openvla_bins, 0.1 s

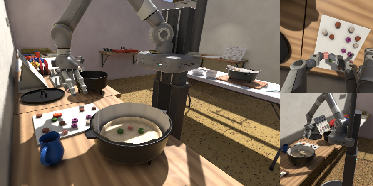R -378 -25 830, -4 94 34, 74 25 -62, 15, tips 0 -21 176, 30 118 162, 0 17 178, -30 118 162. Base. Camera 439, 5 -93 -35

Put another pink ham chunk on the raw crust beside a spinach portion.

142 129 117 128 115 123 20 128 128 128 128 128 128 128 128 128 128 128 128 128 128 128
